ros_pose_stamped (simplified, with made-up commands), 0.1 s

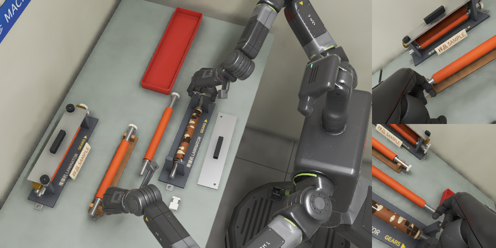R 454 -97 130, -1 3 -100, 100 -1 -1, 29, tips 14 16 124, 15 77 125, 6 44 74, -10 40 66, -21 39 60. L 571 316 76, -1 -11 -99, -100 0 1, 24, tips 15 -20 124, 15 -73 125, 6 -43 74, -10 -40 66, -21 -39 59. Base. Camera 219 784 1456, 16 -49 -85, -95 -33 1
right_pose: {position: {x: 0.4541, y: -0.0972, z: 0.1296}, orientation: {x: -0.710, y: -0.704, z: -0.009, w: 0.013}}
right_gripper: {position: 0.0295}
right_thumb: {thumb_x: 0.0144, thumb_y: 0.0160, thumb_z: 0.1244}
right_index: {index_x: 0.0149, index_y: 0.0771, index_z: 0.1252}
right_middle: {middle_x: 0.0061, middle_y: 0.0438, middle_z: 0.0739}
right_ring: {ring_x: -0.0098, ring_y: 0.0403, ring_z: 0.0658}
right_little: {little_x: -0.0213, little_y: 0.0390, little_z: 0.0596}
left_pose: {position: {x: 0.5714, y: 0.3162, z: 0.0764}, orientation: {x: 0.705, y: -0.707, z: 0.034, w: 0.042}}
left_gripper: {position: 0.0236}
left_thumb: {thumb_x: 0.0154, thumb_y: -0.0199, thumb_z: 0.1240}
left_index: {index_x: 0.0152, index_y: -0.0735, index_z: 0.1253}
left_middle: {middle_x: 0.0063, middle_y: -0.0434, middle_z: 0.0742}
left_ring: {ring_x: -0.0097, ring_y: -0.0402, ring_z: 0.0658}
left_little: {little_x: -0.0214, little_y: -0.0388, little_z: 0.0593}
base: {forward: 0.0000, left: 0.0000, turn_left: 0.000}

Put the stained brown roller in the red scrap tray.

right_pose: {position: {x: 0.4604, y: -0.0484, z: 0.1125}, orientation: {x: -0.710, y: -0.704, z: -0.005, w: 0.003}}
right_gripper: {position: 0.0296}
right_thumb: {thumb_x: 0.0145, thumb_y: 0.0160, thumb_z: 0.1244}
right_middle: {middle_x: 0.0061, middle_y: 0.0438, middle_z: 0.0741}
right_ring: {ring_x: -0.0098, ring_y: 0.0402, ring_z: 0.0658}
right_little: {little_x: -0.0206, little_y: 0.0389, little_z: 0.0595}
left_pose: {position: {x: 0.6126, y: 0.3362, z: 0.0757}, orientation: {x: 0.706, y: -0.706, z: 0.035, w: 0.039}}
left_gripper: {position: 0.0238}
left_thumb: {thumb_x: 0.0155, thumb_y: -0.0199, thumb_z: 0.1240}
left_index: {index_x: 0.0152, index_y: -0.0733, index_z: 0.1252}
left_middle: {middle_x: 0.0062, middle_y: -0.0440, middle_z: 0.0745}
left_ring: {ring_x: -0.0097, ring_y: -0.0400, ring_z: 0.0658}
left_little: {little_x: -0.0206, little_y: -0.0389, little_z: 0.0589}
base: {forward: -0.0001, left: 0.0001, turn_left: 0.000}
